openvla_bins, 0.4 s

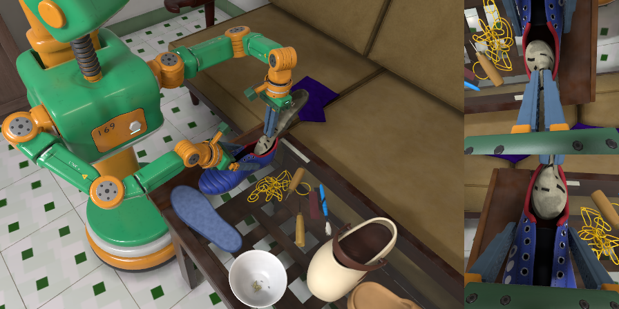R 44 7 1011, 66 4 75, 56 64 -53, 73. L 105 -67 981, -6 70 71, -57 -61 55, 5. Camera 1273, 1 -64 -77

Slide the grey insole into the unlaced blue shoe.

128 128 128 128 128 128 203 132 118 120 130 130 127 0
